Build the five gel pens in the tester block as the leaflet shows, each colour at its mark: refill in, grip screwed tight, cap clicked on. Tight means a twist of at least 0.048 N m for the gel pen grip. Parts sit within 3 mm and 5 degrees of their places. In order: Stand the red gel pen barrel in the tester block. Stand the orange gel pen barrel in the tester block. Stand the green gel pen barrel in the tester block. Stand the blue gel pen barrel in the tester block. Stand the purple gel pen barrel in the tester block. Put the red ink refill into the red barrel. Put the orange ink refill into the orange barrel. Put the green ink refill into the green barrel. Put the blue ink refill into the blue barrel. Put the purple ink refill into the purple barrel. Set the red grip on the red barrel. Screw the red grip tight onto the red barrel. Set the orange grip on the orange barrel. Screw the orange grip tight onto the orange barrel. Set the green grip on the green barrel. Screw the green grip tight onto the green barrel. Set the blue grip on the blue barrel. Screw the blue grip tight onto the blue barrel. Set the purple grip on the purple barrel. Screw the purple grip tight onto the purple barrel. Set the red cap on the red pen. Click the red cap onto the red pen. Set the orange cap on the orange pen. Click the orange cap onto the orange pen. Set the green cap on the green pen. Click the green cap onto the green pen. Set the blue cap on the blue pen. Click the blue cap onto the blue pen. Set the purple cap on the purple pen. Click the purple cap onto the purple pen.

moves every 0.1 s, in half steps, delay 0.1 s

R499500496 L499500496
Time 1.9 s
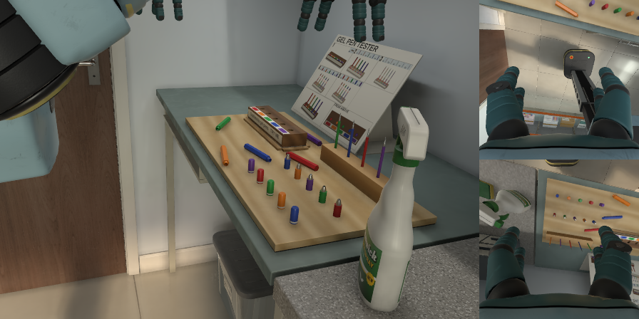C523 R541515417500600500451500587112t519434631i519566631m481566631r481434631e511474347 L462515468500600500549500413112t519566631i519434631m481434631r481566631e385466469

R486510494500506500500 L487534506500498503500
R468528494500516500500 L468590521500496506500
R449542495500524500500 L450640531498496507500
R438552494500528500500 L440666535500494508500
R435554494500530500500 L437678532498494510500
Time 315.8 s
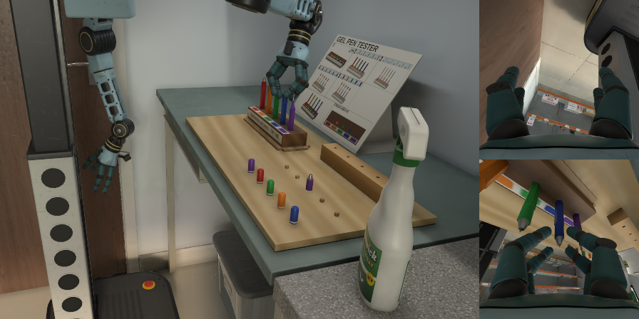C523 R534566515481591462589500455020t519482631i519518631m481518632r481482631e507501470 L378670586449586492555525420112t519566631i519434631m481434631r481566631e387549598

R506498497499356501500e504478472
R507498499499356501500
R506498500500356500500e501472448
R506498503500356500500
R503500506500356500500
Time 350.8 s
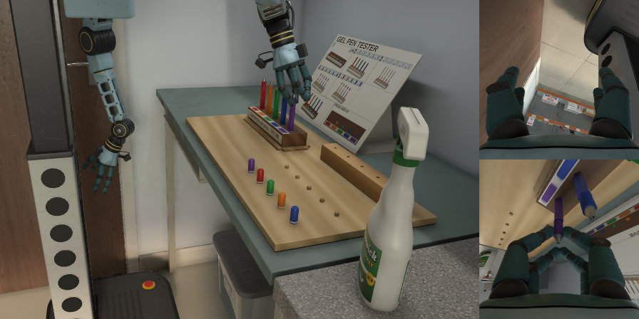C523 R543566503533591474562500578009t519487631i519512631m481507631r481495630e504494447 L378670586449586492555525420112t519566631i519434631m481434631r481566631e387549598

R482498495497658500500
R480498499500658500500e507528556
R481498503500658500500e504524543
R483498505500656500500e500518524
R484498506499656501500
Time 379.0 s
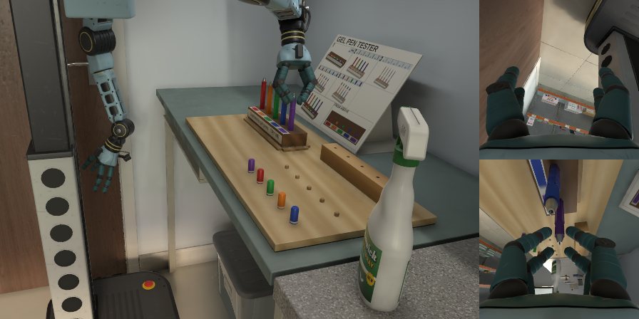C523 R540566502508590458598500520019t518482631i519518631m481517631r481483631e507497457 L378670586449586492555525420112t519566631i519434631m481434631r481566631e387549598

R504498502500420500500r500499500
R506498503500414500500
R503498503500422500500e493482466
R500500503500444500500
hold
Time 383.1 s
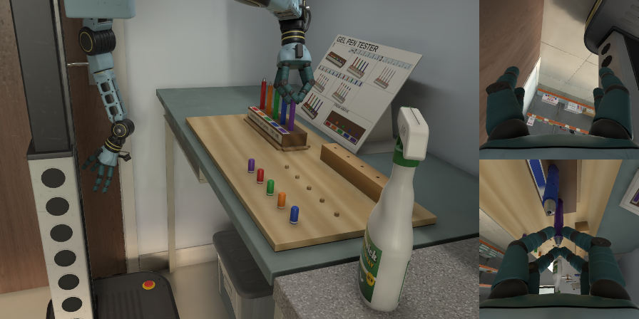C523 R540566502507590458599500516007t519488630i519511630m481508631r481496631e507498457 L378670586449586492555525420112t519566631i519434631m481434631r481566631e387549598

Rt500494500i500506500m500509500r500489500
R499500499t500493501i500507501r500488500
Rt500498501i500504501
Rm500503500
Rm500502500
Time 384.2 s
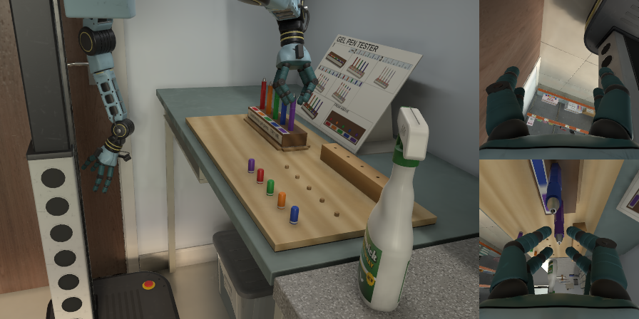C523 R541566502512590459596500528020t519482631i519518631m481519631r481482631e507497456 L378670586449586492555525420112t519566631i519434631m481434631r481566631e387549598

R504498504500396500500
R503498503500414500500
R501498501500446500500e492488470
hold
hold
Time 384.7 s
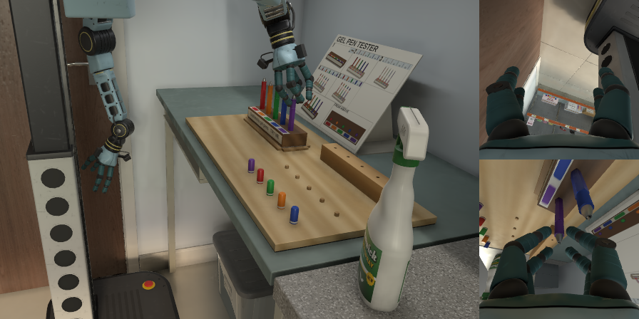C523 R543566503534590474561500579020t519482631i519518631m481518631r481482631e505494447 L378670586449586492555525420112t519566631i519434631m481434631r481566631e387549598

R499498501
hold
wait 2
Rt500504500i500496500m500495500r500505500
R497500500
Rt500504500i500495500m500495500
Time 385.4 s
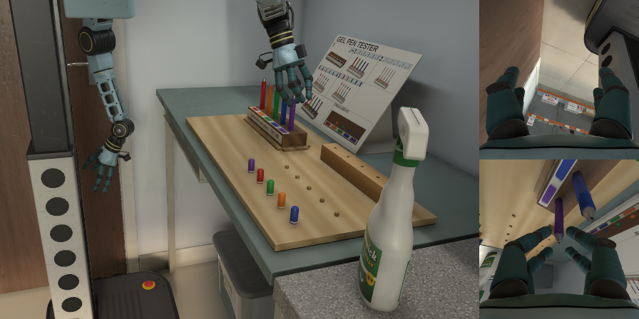C523 R543566503535590475558500582019t519482631i519517631m481517631r481483631e505493447 L378670586449586492555525420112t519566631i519434631m481434631r481566631e387549598

Rt500504500i500495500m500495500r500505500
Rt500502500i500498500m500495500r500505500
Rt500499500i500501500m500495500r500505500
Rm500495500r500505500
Rm500495500r500505500
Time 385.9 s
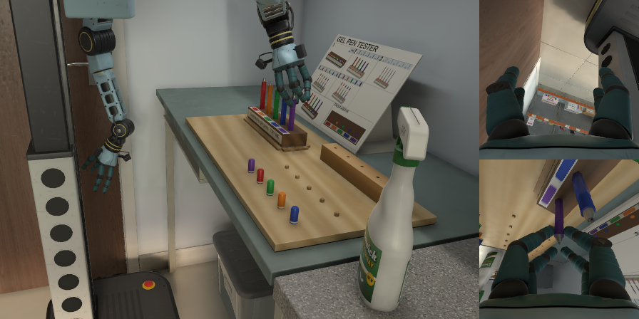C523 R543566504535590475558500582012t519486631i519514631m481509631r481490631e505493447 L378670586449586492555525420112t519566631i519434631m481434631r481566631e387549598

Rr500505500
Rt500506498i500490497m500493497r500507497
Rt500512495i500482492m500484491r500515491
Rt500501500i500499500m500497499r500503499
Rt500505498i500492496m500489495r500511495
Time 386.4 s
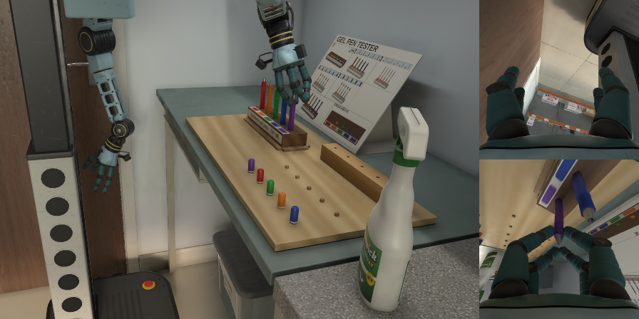C523 R543566504535590475558500582009t519487630i519512631m481506631r481494631e505493447 L378670586449586492555525420112t519566631i519434631m481434631r481566631e387549598

Rt500510496i500483493m500482491r500519491
Rt500514494i500478489m500477487r500523487
Ri500479490
Ri500480490
hold
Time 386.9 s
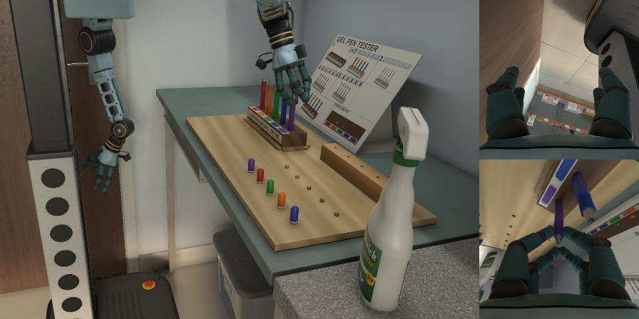C523 R543566504535590475558500582008t519487630i519512630m481505631r481495631e505493447 L378670586449586492555525420112t519566631i519434631m481434631r481566631e387549598

hold
R497498500500518500500
R496498498500538500500
R494498497500564500500
R492498497500582500500e511510542
R490498495500584500500t500511495i500483492m500481489r500519489
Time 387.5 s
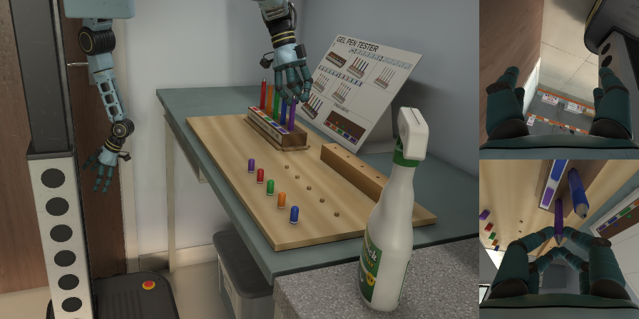C523 R542566503528591468575500566008t519488630i519511630m481505631r481495631e505494449 L378670586449586492555525420112t519566631i519434631m481434631r481566631e387549598

R492498494500574500500t500506498i500490496m500487494r500513494
R493498495500560500500t500504498i500493497m500489495r500510495
R493498495500546500500t500505498i500491496m500488494r500512494
R495498494499530499500i500492497m500489495r500511495
Rt500507498i500490496m500487494r500513494
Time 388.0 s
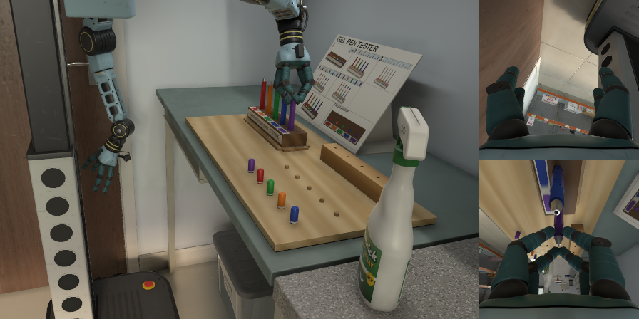C523 R540566503510591459597501526007t519488630i519511630m481505631r481494631e507497456 L378670586449586492555525420112t519566631i519434631m481434631r481566631e387549598

R497500497t500505498i500492497m500488494r500512494
Rt500506498i500490496m500486493r500514493
Rt500507497i500488495m500483491r500516492
Rt500509496i500485493m500481490r500519490
Rt500504498i500493497m500490495r500510495
Rt500499500i500501500m500501500r500499500
Rt500497500i500503500m500503500r500498500
Rt500496500i500504500m500504500r500496500
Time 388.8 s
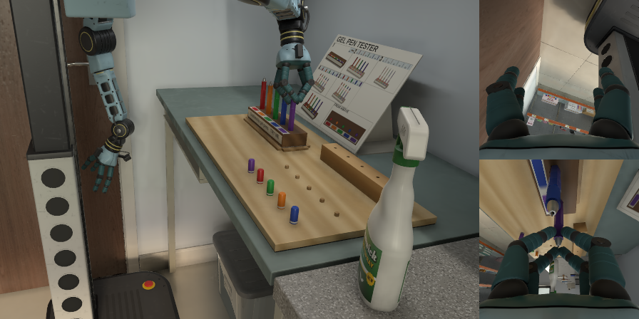C523 R540566503509590458598500521007t519488630i519511630m481506631r481494631e507497457 L378670586449586492555525420112t519566631i519434631m481434631r481566631e387549598

Rt500493501i500507501m500511500r500489500
Rt500493501i500507501
Rt500497501i500504501
Rt500501501i500501501
R500498500501486499500i500499500
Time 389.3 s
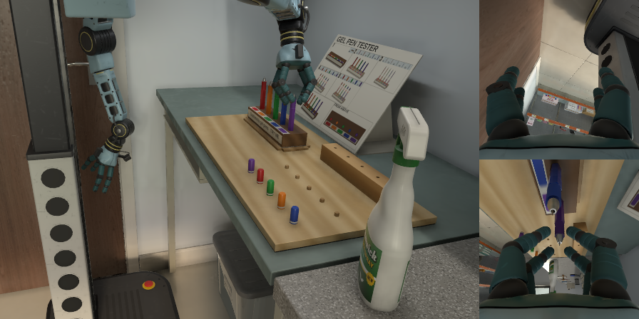C523 R540566502509590458598500522022t519480631i519519631m481517632r481483631e507497457 L378670586449586492555525420112t519566631i519434631m481434631r481566631e388549598

R501498501501462499500i500499500
R503498500500442500500
R503498500500432500500
R503498500500442500500e497482476
R501498501500464500500
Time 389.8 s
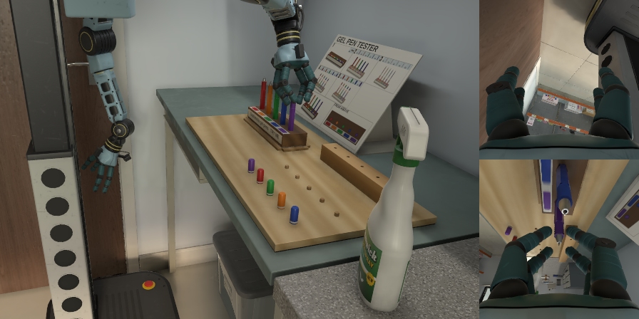C523 R541566502520590462589500546019t519482631i519518631m481518632r481482631e506496453 L378670586449586492555525420112t519566631i519434631m481434631r481566631e387549598

hold
hold
R497500500
hold
hold
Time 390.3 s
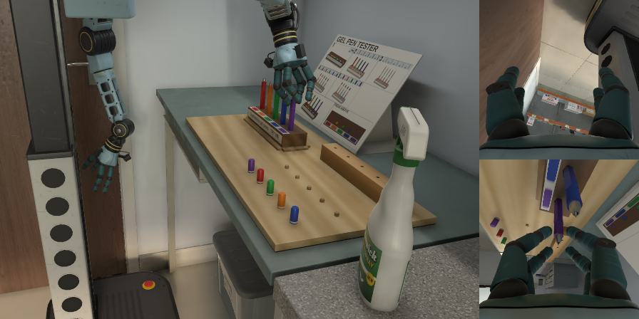C523 R542566503526590466580500560019t519482631i519518631m481518632r481482631e506494452 L378670586449586492555525420112t519566631i519434631m481434631r481566631e387549598

hold
R497498497t500506500i500495500m500494500r500506500
hold
Rt500506500i500495500m500494500r500506500
R499500499t500501500i500499500m500494500r500506500
Rm500494500r500506500
Ri500500499m500494499r500506499
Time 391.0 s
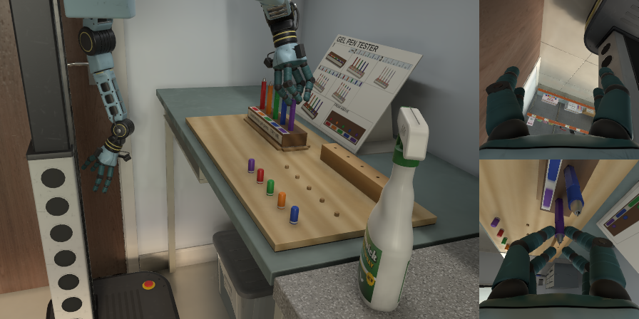C523 R542566503525590466580500560012t519487632i519515632m481512632r481488631e506494451 L378670586449586492555525420112t519566631i519434631m481434631r481566631e387549598

Rt500502499i500498499
Rt500508497i500490497m500492496r500508496
Rt500513495i500482493m500484492r500515492
Rt500516493i500476489m500479488r500520488
hold
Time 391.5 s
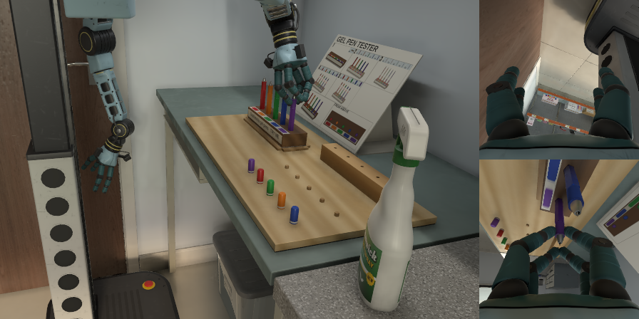C523 R542566503525590466580500560009t519489631i519514631m481506630r481494630e506494451 L378670586449586492555525420112t519566631i519434631m481434631r481566631e387549598

hold
hold
R497498500500514500500
R496498498500530500500
R494498497500544500500
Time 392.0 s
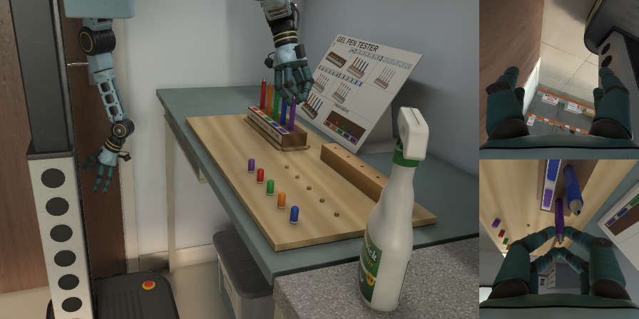C523 R542566502524590465583500556008t519489631i519514631m481505630r481495630e506494452 L378670586449586492555525420112t519566631i519434631m481434631r481566631e387549598

R493498498500550500500
R493498498500546500500
R493498498500538500500
R496498498500524500500
hold
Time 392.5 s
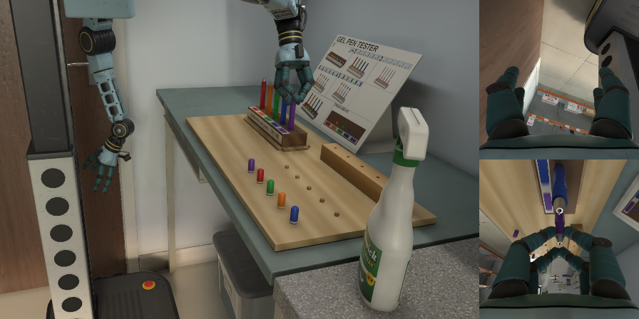C523 R540566502512590459596500529008t519489631i519513631m481505630r481495630e507496455 L378670586449586492555525420112t519566631i519434631m481434631r481566631e387549598

hold
hold
hold
R499498499501514499500
R496498498501526499500
R496500498500534500500
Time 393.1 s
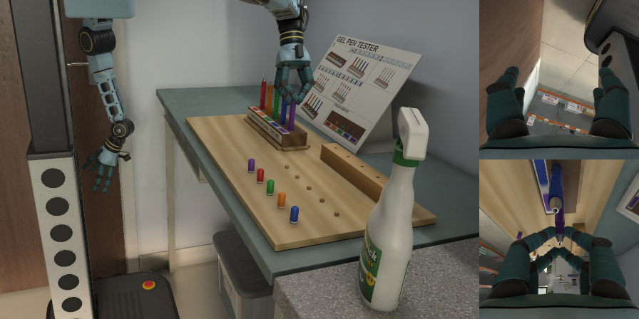C523 R540566502510591459597500523008t519489631i519513631m481505630r481495630e507497456 L378670586449586492555525420112t519566631i519434631m481434631r481566631e387549598

R496500498500534500500
R496500498500524500500
R496498498500514500500
hold
hold
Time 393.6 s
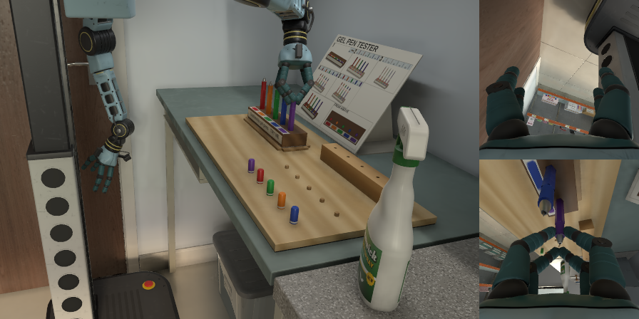C523 R540566502502591458600500506008t518489631i519513631m481505630r481495630e507498458 L378670586449586492555525420112t519566631i519434631m481434631r481566631e387549598

hold
Rt500508497i500488495m500490495r500510495
Rt500499500i500499500m500501500r500501500
Rt500498500i500502500m500502500r500498500
Rt500496500i500504500m500504500r500496500
Rt501494499i500508500m500510500r500490500
Rt501494499i500508499m500510500r500490500
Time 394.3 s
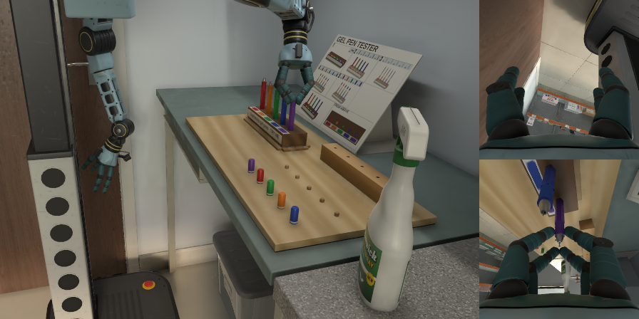C523 R540566502502591458600500505013t518486632i519516631m481508631r481492630e507498458 L378670586449586492555525420112t519566631i519434631m481434631r481566631e387549598

R499500499t501497500i500503500r500492501
Ri500498500m500504500
hold
hold
Rr500499500
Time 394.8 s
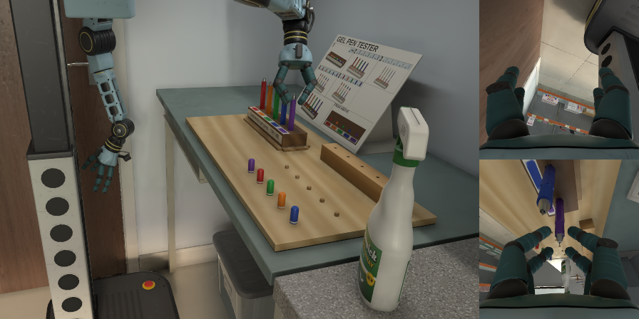C523 R540566502502591458600500505022t519481631i519519631m481518631r481482631e507498458 L378670586449586492555525420112t519566631i519434631m481434631r481566631e387549598

Rm500501500
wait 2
R497474500
R497450500501494501500
R497444506510464505500
R497452511518430511500e495468459
R495464521522402512500e491470451
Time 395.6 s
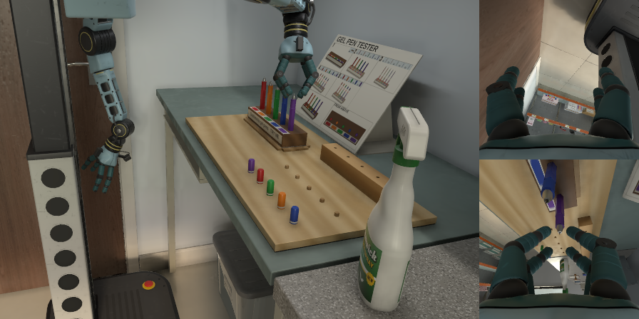C523 R540560502503591459599501510021t519481631i519518631m481519631r481482631e507496456 L378670586449586492555525420112t519566631i519434631m481434631r481566631e387549598

R494472529521386511500e490472453
R494480535517378507500
R494484538514374501500
R494490538509374495500
R494492538506374489500
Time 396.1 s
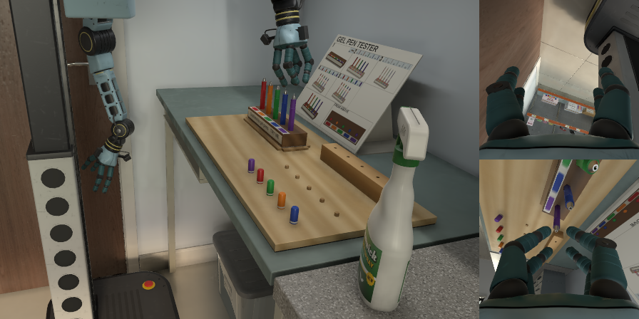C523 R539555509521596482564501577021t519481631i519518631m481519631r481482631e505491447 L378670586449586492555525420112t519566631i519434631m481434631r481566631e387549598

R494498538502374482500
R494504538498380477500e483496464
R494516529497400476500e486500472
R495524518497424479500e487504477
R495520510498454486500e491504484
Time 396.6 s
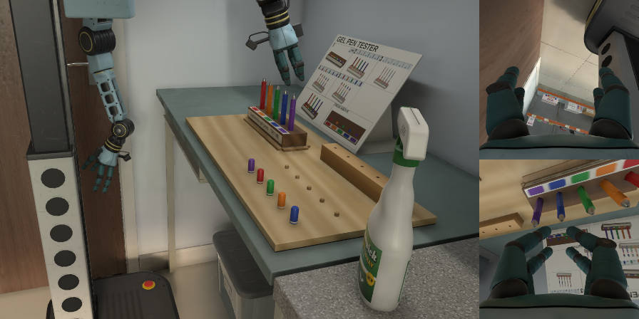C523 R539555517537593508484498599021t519481631i519518631m481519631r481481631e502490439 L378670586449586492555525420112t519566631i519434631m481434631r481566631e387549598

R496512504
hold
R499502499500498500500
hold
hold
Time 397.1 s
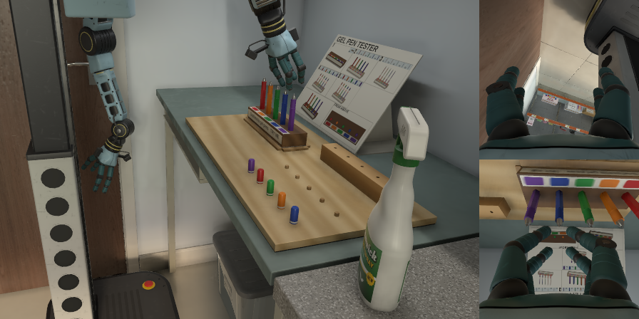C523 R539558518540590515464500593021t519481631i519518631m481519631r481481631e501491437 L378670586449586492555525420112t519566631i519434631m481434631r481566631e388549598

hold
R499514501
R497530503
R497542503
R499542501
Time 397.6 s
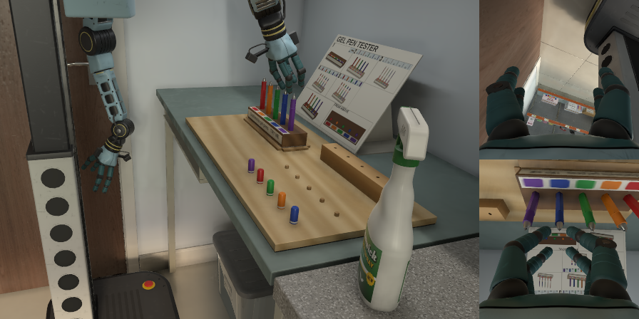C523 R539561518540591515464500593021t519481631i519518631m481519631r481481631e501492438 L378670586449586492555525420112t519566631i519434631m481434631r481566631e388549598

R497530500
hold
hold
Rt500506500i500496500m500496500r500505500
hold
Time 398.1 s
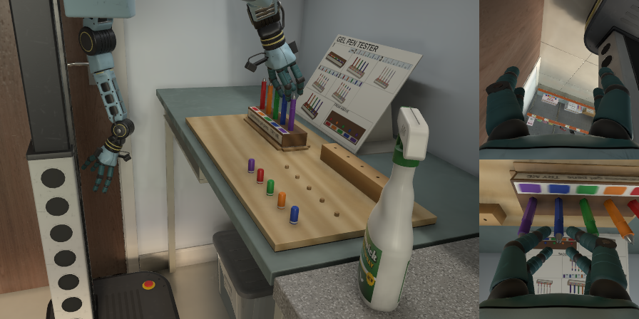C523 R539566519540591515464500593021t519481631i519518631m481519631r481482631e501494439 L378670586449586492555525420112t519566631i519434631m481434631r481566631e388549598

Rt500506500i500496500m500496500r500505500
Rt500506500i500496500m500496500r500505500
Rt500504500i500496500m500496500r500505500
Rt500500499i500501500m500496500r500505500
Rm500496500r500505500
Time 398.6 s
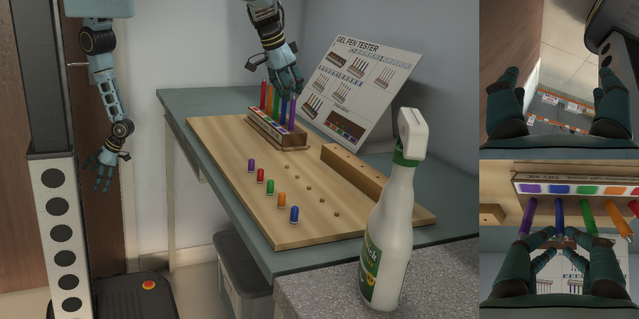C523 R539566518540591515464500593011t519488632i519515632m481513631r481489631e501494439 L378670586449586492555525420112t519566631i519434631m481434631r481566631e388549598

Rm500496500r500505500
Ri500499500m500496500r500505500
Rm500496500
Rm500496500
Rt500502499i500495498m500496498r500505498
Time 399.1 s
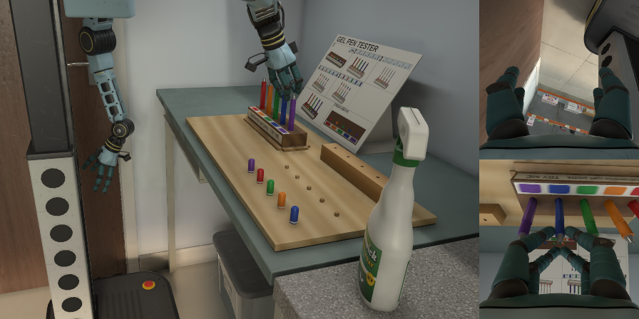C523 R539566519540591515464500593012t519487631i519516631m481508631r481494632e501494439 L378670586449586492555525420112t519566631i519434631m481434631r481566631e388549598

Rt500508497i500486495m500488494r500513493
Rt500513494i500479490m500481489r500521488
Rt500514494i500479490m500479488r500522487
hold
hold
